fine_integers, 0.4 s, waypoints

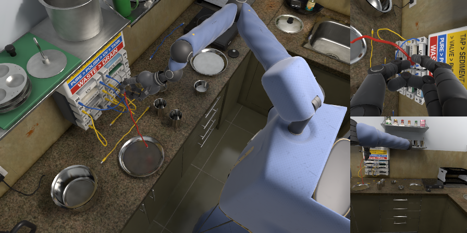R 751 -32 421, 72 37 -59, 64 -2 77, 0, tips 0 -6 169, 15 15 176, -15 -25 119. Base. Camera 107 567 1502, 30 -47 -83, -84 -54 0
75091,-3200,42129,16390,19222,11858,0,0,-611,16923,1517,1506,17644,-1517,-2503,11914,0,0,0

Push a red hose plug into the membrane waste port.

76225,-964,41934,16041,19173,11897,0,0,780,15972,1517,-684,16706,-1517,-2476,11913,0,-6,2
